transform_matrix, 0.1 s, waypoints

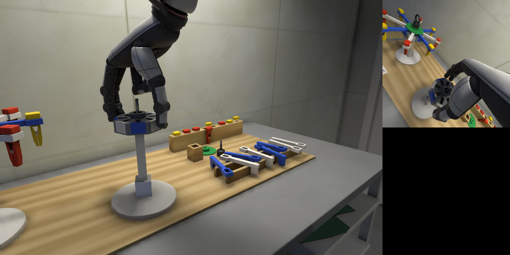R 561 357 213, -1 0 -100, 79 61 -1, 108, tips 21 1 177, 34 131 178, 9 132 178, -14 57 91, -31 56 82. Base. Camera 64 407 329, 91 -31 -29, -33 -94 -2
matrix: -0.609 0.793 -0.011 0.561 0.793 0.609 -0.002 0.357 0.005 -0.010 -1.000 0.213; gripper: 0.108; thumb: 0.021 0.001 0.177; index: 0.034 0.131 0.178; middle: 0.009 0.132 0.178; ring: -0.014 0.057 0.091; little: -0.031 0.056 0.082
base: 0.000 0.000 0.000

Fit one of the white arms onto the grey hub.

matrix: -0.609 0.793 -0.012 0.561 0.793 0.609 -0.002 0.356 0.005 -0.010 -1.000 0.264; gripper: 0.109; thumb: 0.021 0.002 0.177; ring: -0.014 0.057 0.093; little: -0.030 0.056 0.084
base: 0.000 0.001 0.000
